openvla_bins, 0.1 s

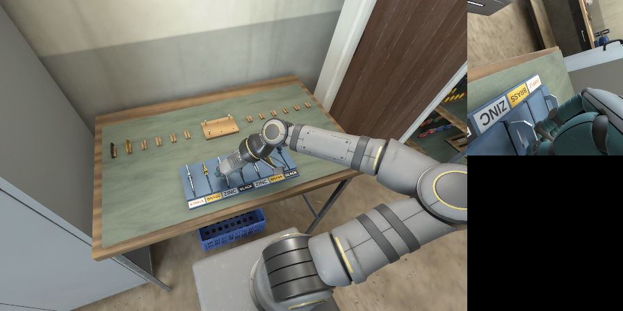R -25 54 671, -22 32 92, -88 34 -33, 0, tips 13 33 105, 20 44 106, 7 42 106. Base. Camera 623, 0 -61 -79

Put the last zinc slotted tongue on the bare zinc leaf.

128 129 129 128 128 128 1 128 128 128 128 128 128 128 128 128 128 128 128
